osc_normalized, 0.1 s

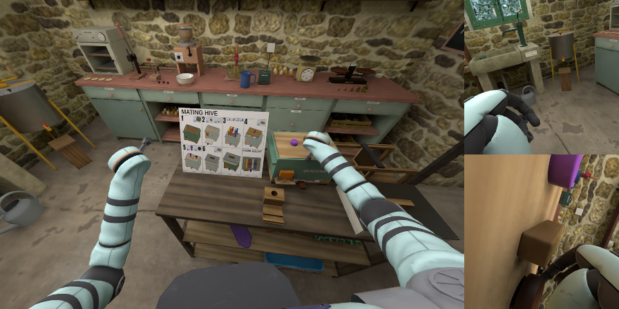R 598 -500 1082, 10 -84 -53, 99 10 3, 28, tips 12 11 104, 13 66 105, 5 38 53. L 497 301 1135, 57 -5 -82, -19 -98 -7, 23, tips 14 -14 91, 14 -64 91, 5 -36 62. Base. Head -6 45. Camera 75 -9 1567, 70 -8 -71, -11 -99 0

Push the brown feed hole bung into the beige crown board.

[-0.005, 0.001, 0.004, 0.000, 0.000, 0.000, 0.66, -0.007, -0.069, 0.019, 0.000, 0.068, 0.019, 0.000, 0.000, 0.000, 0.000, 0.000, 0.000, 0.000, 0.000, 0.000, 0.42, 0.000, 0.000, 0.000, 0.000, 0.000, 0.000, 0.000, 0.000, 0.000, 0.000, 0.000, 0.000, 0.000, 0.000]
